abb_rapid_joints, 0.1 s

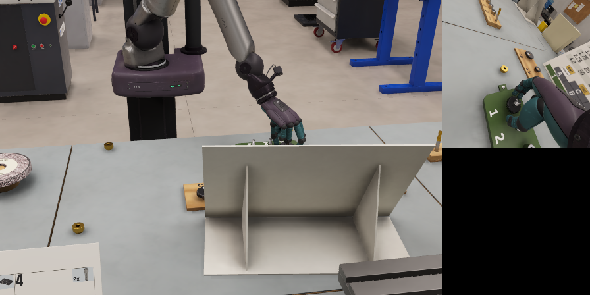R joints -47 39 -1 111 -19 -8 20, 398 385 35, -2 2 -100, 68 73 1, 46, tips 15 17 124, 24 77 126, 6 77 125, -10 41 62, -22 40 57. Torso joints 715. Base. Camera 1657 86 699, -88 8 -47, 9 100 0
MoveAbsJ [-47.0,38.6,-1.1,111.1,-19.3,-7.6,20.0], vmax, fine, tool0;
g_MoveTo 45.5;
Set_thumb [14.8,16.6,124.0];
Set_index [23.9,77.4,125.6];
Set_middle [6.3,76.9,124.9];
Set_ring [-9.9,40.7,62.4];
Set_little [-21.8,39.7,56.6];
Set_torso [715.1];
Set_base [0.0,0.0,0.0];

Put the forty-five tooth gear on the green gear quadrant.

MoveAbsJ [-46.8,38.0,-0.8,111.2,-19.4,-7.0,20.0], vmax, fine, tool0;
Set_thumb [14.9,16.4,124.0];
Set_index [23.9,77.6,125.6];
Set_middle [6.3,77.1,124.9];
Set_ring [-9.9,40.6,64.7];
Set_little [-21.8,39.7,58.6];
